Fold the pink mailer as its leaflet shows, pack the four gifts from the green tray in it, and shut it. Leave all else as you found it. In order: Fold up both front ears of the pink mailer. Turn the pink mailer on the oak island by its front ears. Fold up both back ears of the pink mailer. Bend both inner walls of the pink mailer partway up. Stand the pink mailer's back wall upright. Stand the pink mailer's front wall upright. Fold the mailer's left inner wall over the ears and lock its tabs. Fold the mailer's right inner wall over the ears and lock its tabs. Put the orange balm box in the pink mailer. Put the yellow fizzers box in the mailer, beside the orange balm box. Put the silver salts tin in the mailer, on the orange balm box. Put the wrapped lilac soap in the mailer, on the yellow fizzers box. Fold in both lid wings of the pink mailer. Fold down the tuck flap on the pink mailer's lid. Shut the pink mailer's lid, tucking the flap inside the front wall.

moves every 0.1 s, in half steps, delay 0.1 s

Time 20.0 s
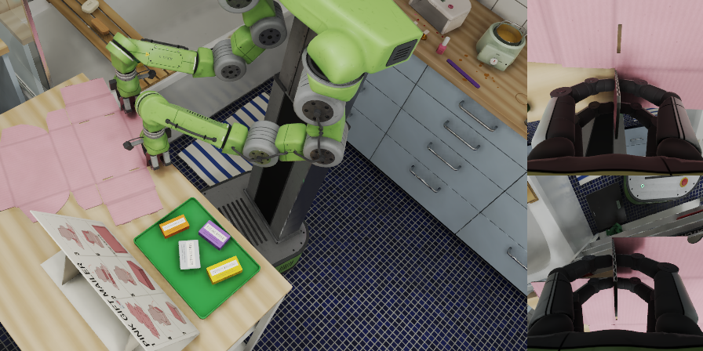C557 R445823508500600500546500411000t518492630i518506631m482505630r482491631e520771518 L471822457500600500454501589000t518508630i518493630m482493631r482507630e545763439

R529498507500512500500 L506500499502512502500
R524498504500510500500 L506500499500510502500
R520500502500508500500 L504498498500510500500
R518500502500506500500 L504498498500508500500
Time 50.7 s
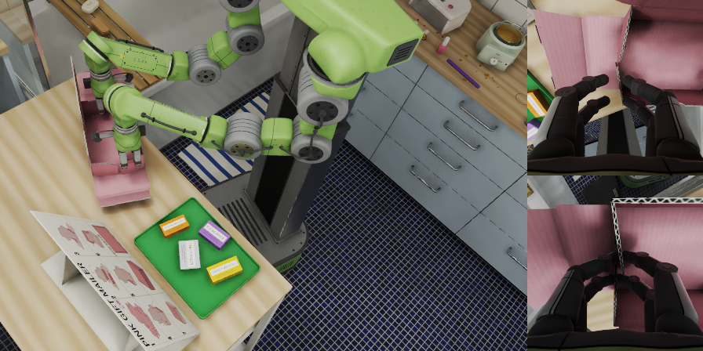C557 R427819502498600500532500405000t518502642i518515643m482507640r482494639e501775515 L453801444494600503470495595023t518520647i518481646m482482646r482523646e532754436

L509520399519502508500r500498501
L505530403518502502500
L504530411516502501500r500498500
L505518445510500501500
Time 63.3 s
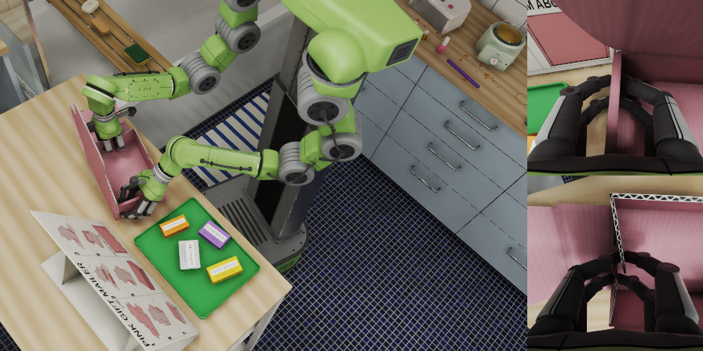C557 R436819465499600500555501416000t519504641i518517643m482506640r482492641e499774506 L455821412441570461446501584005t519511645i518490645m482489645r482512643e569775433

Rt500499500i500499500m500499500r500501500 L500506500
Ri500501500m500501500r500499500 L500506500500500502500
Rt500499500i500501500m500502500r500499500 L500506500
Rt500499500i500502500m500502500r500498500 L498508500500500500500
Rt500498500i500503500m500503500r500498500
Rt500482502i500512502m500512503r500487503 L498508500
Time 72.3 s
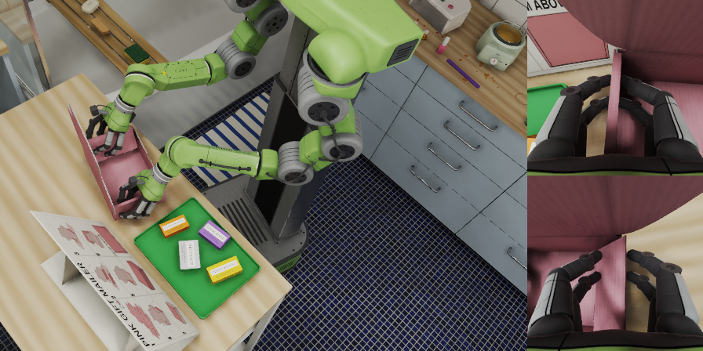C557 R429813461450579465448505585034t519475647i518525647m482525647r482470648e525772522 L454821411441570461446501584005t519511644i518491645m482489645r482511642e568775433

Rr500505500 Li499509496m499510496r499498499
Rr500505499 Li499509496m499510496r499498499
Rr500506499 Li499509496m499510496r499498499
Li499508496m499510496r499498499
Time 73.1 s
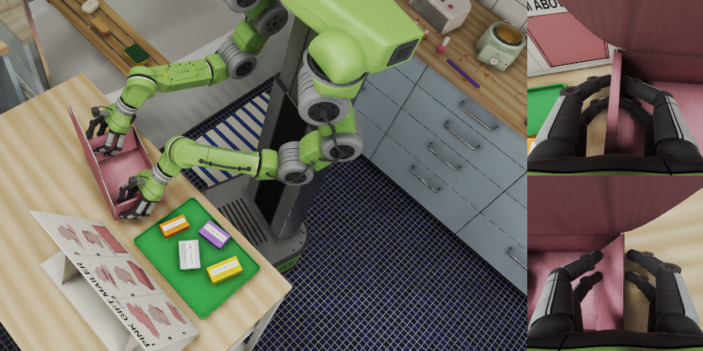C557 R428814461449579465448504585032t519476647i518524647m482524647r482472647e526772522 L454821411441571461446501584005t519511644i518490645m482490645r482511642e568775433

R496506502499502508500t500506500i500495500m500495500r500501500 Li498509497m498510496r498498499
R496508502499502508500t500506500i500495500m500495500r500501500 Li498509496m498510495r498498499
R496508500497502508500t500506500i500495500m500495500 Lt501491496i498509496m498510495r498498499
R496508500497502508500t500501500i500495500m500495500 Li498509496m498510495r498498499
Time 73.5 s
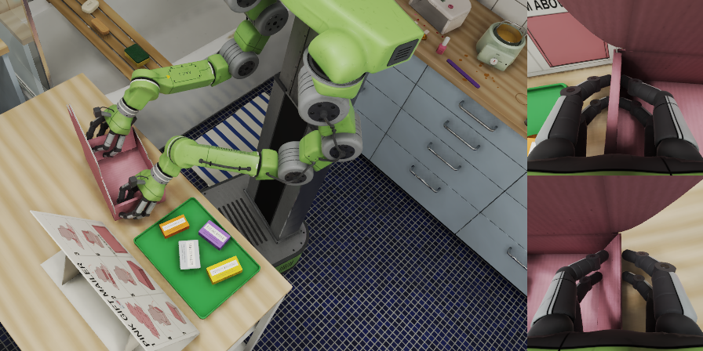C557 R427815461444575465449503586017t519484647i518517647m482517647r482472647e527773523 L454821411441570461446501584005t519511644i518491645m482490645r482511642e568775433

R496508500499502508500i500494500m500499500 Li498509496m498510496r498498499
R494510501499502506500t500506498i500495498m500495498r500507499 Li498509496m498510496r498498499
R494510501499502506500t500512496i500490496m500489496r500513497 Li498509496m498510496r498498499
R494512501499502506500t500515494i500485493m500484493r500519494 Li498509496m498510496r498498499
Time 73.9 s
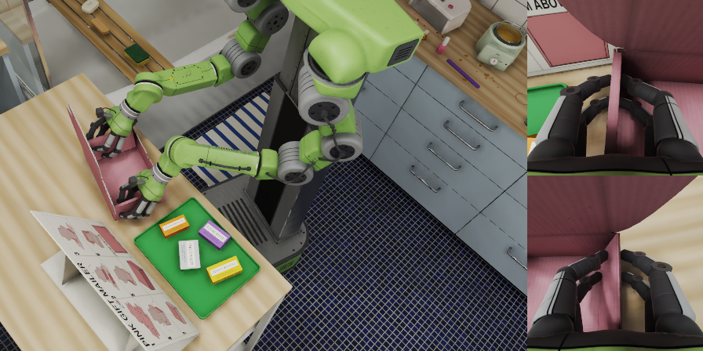C557 R427816461440572464450502587013t519484647i518514647m482515646r482472647e529773525 L454821412441571461446501584005t520511644i518491645m482490645r482512642e568775433

R494514501499502508500m500486494r500517495 Li498509496m498510496r498498499
R494516501r500514496 Li498509496m498510496r498498499
R494520501r500512497 Li498509496m498510496r498498499
R496526500500502502500 Li498509496m498510496r499498499
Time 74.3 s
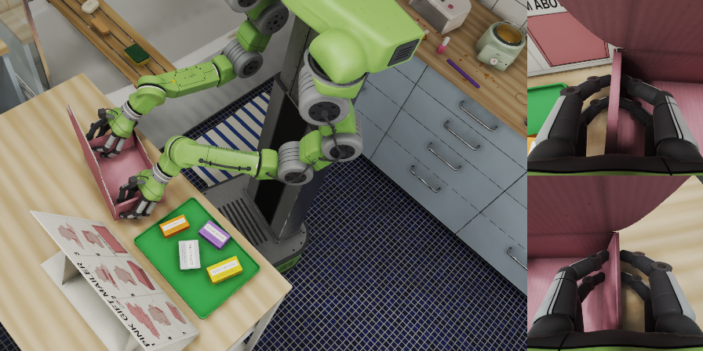C557 R426817461436568464450500587010t518486647i518512645m482512645r482478645e530774526 L455821412441571461446502584005t520511644i518491645m482490645r482512642e568775433

R496530500 Li498509496m498510495r499498499
R498534500m500489496r500506498 Li499509496m499510495r499498499
R498536500500500498500i500488495m500488496r500507498 Li499509496m499510495r499498499
R498540500 Li499509496m499509496r499498499
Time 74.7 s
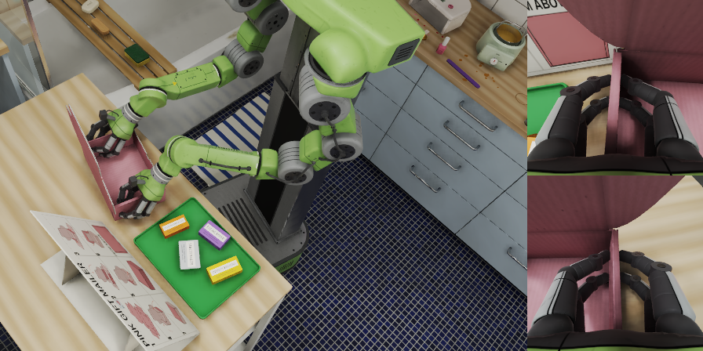C557 R426818461435566464451499587006t519489645i518511645m482511644r482484643e531774526 L455821412441571461446502584005t520511644i518491645m482490645r482512642e568775433

R500546500 Lt499491496i499509496m499509496r499498499
R500552500498500498500 Li499509496m499509496r499498499
R500556500 Li499509496m499509496r499498499
R500556500 Lt500491496i499509496m499509496r499498499
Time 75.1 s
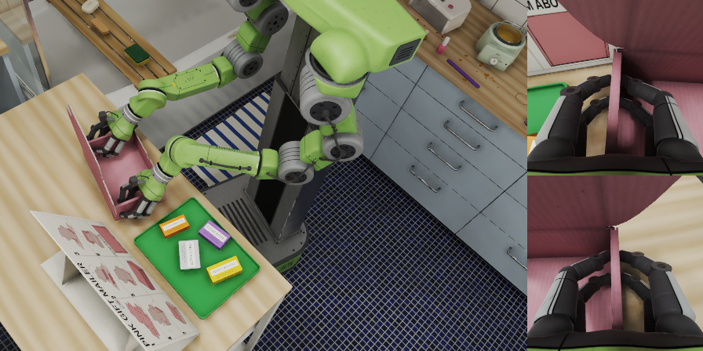C557 R426819461435567465451498587004t519490645i518510644m482510644r482488642e530774525 L455821412441570460446502584005t519511644i518491645m482490645r482512642e568775433

R500554500 Li499509496m499509496r499498499
Li499509496m499509496r499498499
R500550500494498503500 Li499509496m499509496r499498499
Li499509496m499509496r499498499
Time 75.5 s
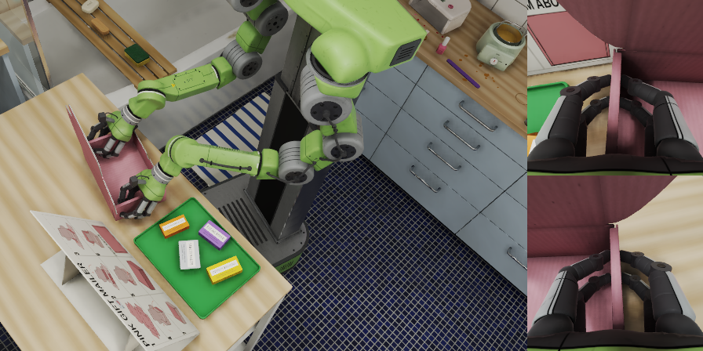C557 R426820461436569466451498587004t519490645i518510644m482510645r482488642e529775525 L455821412441571460445502584005t519511644i518490645m482490645r482512642e568775433

Li499509496m499509496r499498499
R500544502t500505498i500494498m500494498r500501500 Lt500495498i499505498m499505498r499499500
R500532500496500504500t500501500i500499500m500499500r500501500 L496506500t500499500i500501500m500501500r500499500
R500522500498500502500t500499500i500501500m500501500r500499500 Lt500501500i500499500m500499500r500501500
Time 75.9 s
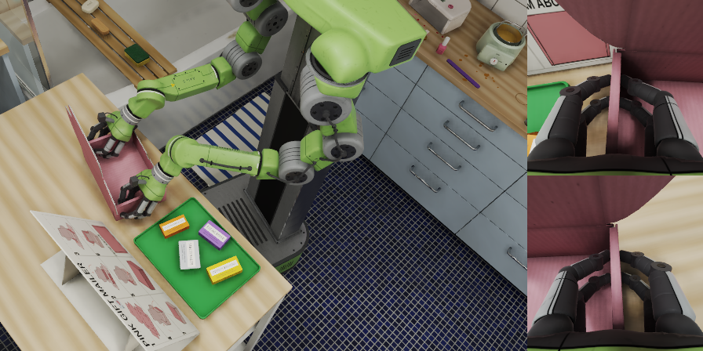C557 R426820461436569465451499587005t519489645i518510644m482511645r482488642e529775525 L455821412441571460445502584005t519511644i518490645m482489645r482512642e568775433

R498508498498500502500t500499500i500502500m500501500r500498500 L496504498500500500500t500502500i500499500m500499500r500502500
R496496498498500504500t500498499m500502499r500497500 L496498498500502500500t500503500i500498500m500498500r500503500
R496490498496500504500t500498500i500502500m500502500r500496501 L496490498500506502500t500503500i500498500m500498500r500504500
R498484498496498502500t499490501i500508501m500508501r500491502 L494484499502508504500t500507501i500490500m500490500r500508502
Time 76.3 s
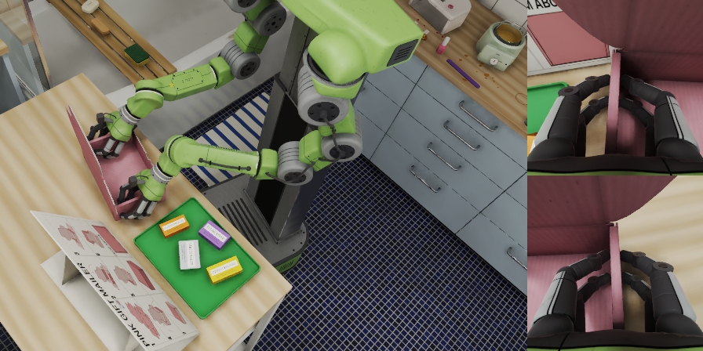C557 R426820461438571467451498587009t519487645i518512645m482513645r482487643e529774525 L455821412442571461445502584009t519513645i518488646m482487646r482513642e568775433

R502480500498498500500i500509501m500509501r500491503 L496480500502510502500t500507501r500509503
R504482502500500498500i500508502 L498482500502508502500t500507502i500491501m500492501
Rt500497500i500505501m500505501r500497502 Lr500503502
Lt499502501
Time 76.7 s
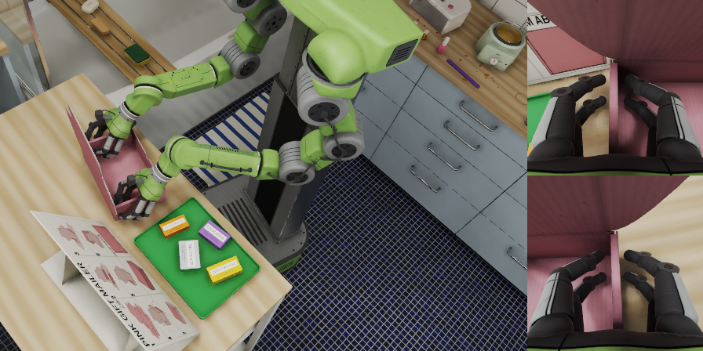C557 R425817461439571466451500587027t518478646i518521646m482521646r482478645e529774525 L454817411439571466451500587027t519522646i518478646m482478646r482522645e569774433

Rt500499500i500502500 L500500502t499501500m500499500r500501501
hold
R504492504505500491500m500501500 L506492503505500491500
R515474511516500472500 L519476508516498472500
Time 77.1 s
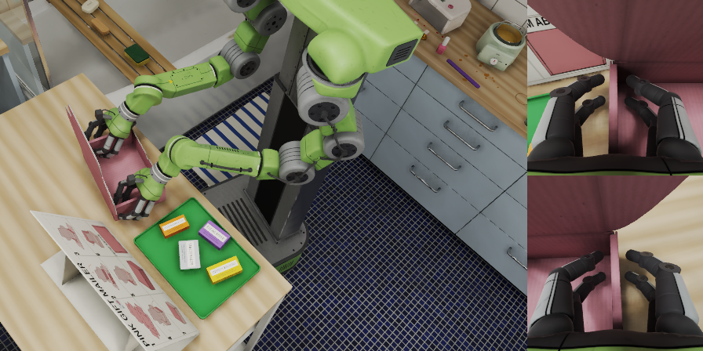C557 R426817461439571466451500587030t519477646i518523646m482523647r482477646e529774525 L453817412439571466451500587030t518523646i518477647m482477647r482523646e569774433

R526458516524500456500r500499500 L530460515524498456500
R530454517529500449500 L532454519529498449500
R530454515529500447500 L532454519531500447500
R528454516529500445500 L532454519531500447500
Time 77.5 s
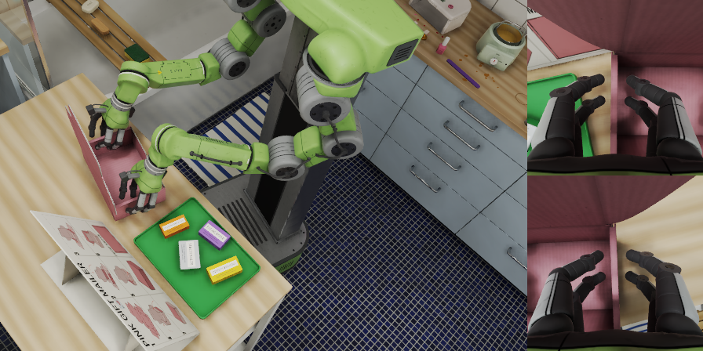C557 R431810465462590479451499587031t518477646i518523646m482524647r482476646e520770519 L460810415463590479450499586030t518523646i518477647m482477647r482523646e560769432

R526456518527506447500 L534456515529498449500
R520458520524516454500 L537460505526498453500
R507462528517536464500 L543470484519498464500
R487468537508564479500 L550482453510500481500
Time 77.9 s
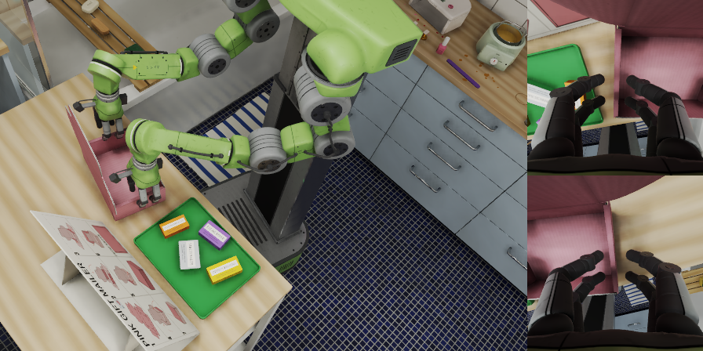C557 R436803468491599495455500589031t518477646i518523646m482524647r482476646e505759510 L466803417491600495449500586030t518523646i518477647m482477647r482523646e546758430

R474474545503586492500 L556494429
R468476547502596498500 L559500418
R466478545500598500500 L550500433
R462480546500598500500e474488504 L527500463e512500497
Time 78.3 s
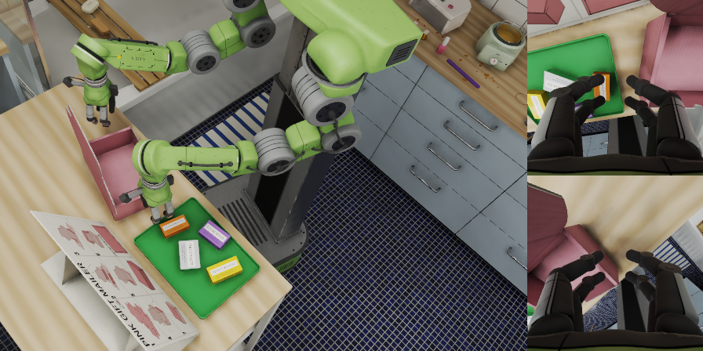C557 R430796478500600500516500599031t519477646i518523646m482524647r482476646e498755509 L478801403499600501449499586030t518523646i518477647m482477647r482523646e549754427

R460480542500594500500 Le500494498
R455476534502586500500
R449472515502568500500
R439464488500544502500
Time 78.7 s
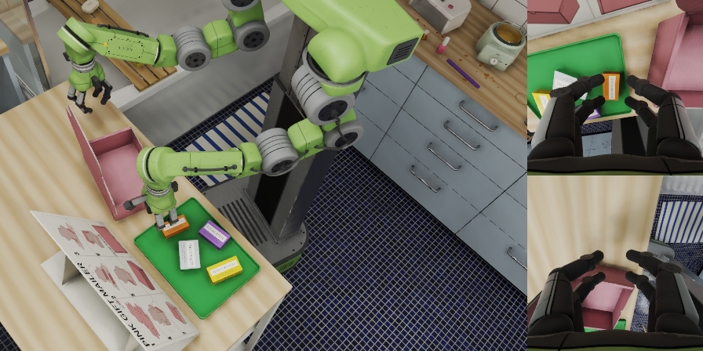C557 R421792486501600500572500569031t518477646i518523646m482524647r482476646e492753509 L480801401500600500449500586030t518523646i518477647m482477647r482523646e551753426

R433460466500528502500
R428456456500520502500
R440462461500516500500
R468478479
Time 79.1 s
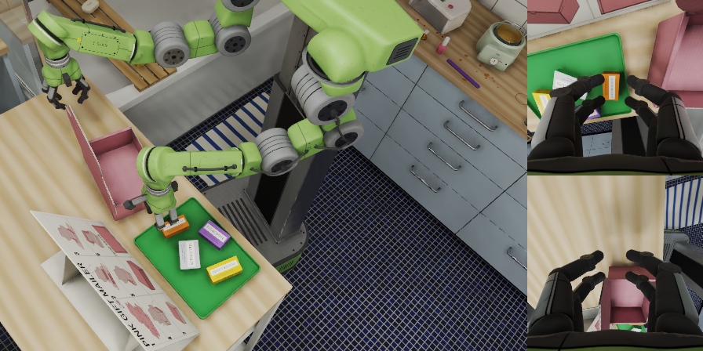C557 R407784479501600500585499553031t519477646i518523646m482524647r482476646e478747504 L480801401500600500449500586030t518523646i518477647m482477647r482523646e551753427

hold
hold
hold
hold
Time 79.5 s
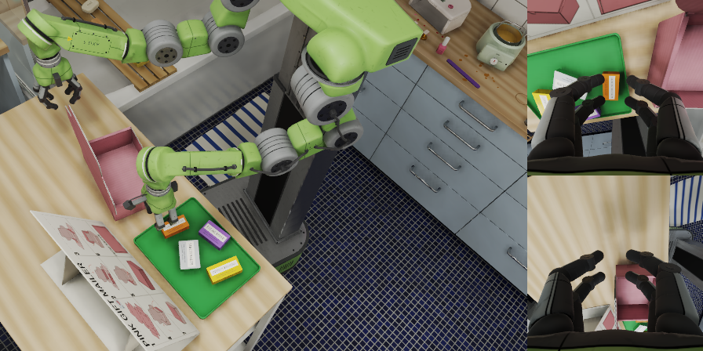C557 R404783478501600500586499551031t518477646i518523646m482524647r482476646e473744502 L480801401500600500449500586030t518523646i518477647m482477647r482523646e551753427

hold
R502500498 L502500498
L504500498
hold
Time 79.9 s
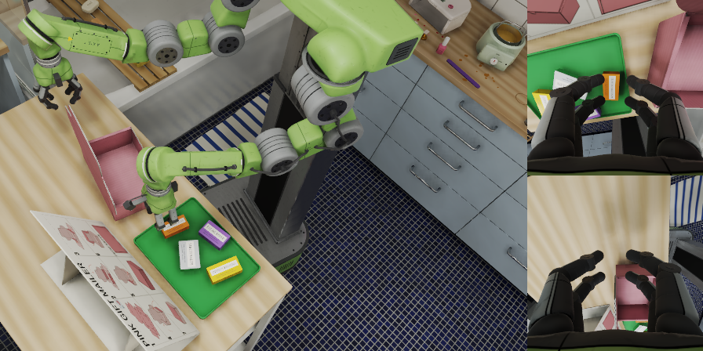C557 R404783477501600500586499551031t518477646i518523646m482524647r482476646e473745502 L480801400500600500449500586030t518523646i518477647m482477647r482523646e551753427

hold
R504498502
hold
R500498502 B499499502
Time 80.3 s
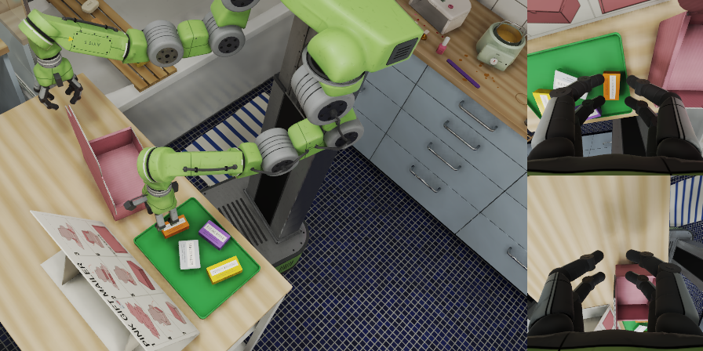C557 R405783477501600500586500551031t519477646i518523646m482524647r482476646e473745502 L480801400500600500449500586030t518523646i518477647m482477647r482523646e551753427

R498498502500502502500 B497498505
R496498504500504502500 B494495508
R495498509500504500500 B491494511
R493498511500506500500 B489492514
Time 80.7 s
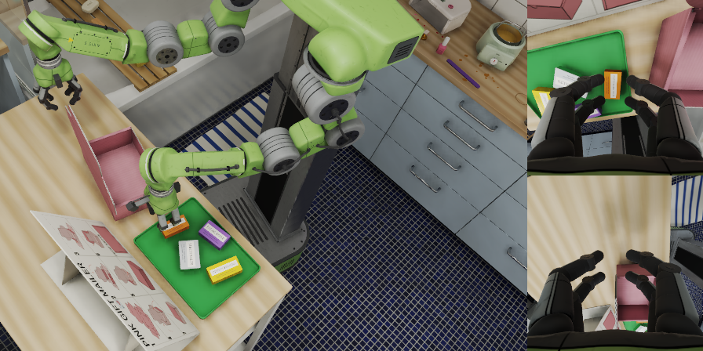C557 R404783477500600500586500551031t518477646i518523646m482524647r482476646e474745502 L481801400500600500448500585030t518523646i518477647m482477647r482523646e553753428

R491498511500506500500 B488491515
R489498509500506500500 B488491516
R487500509500506500500 B489491516
R489500507500506500500 B490492515
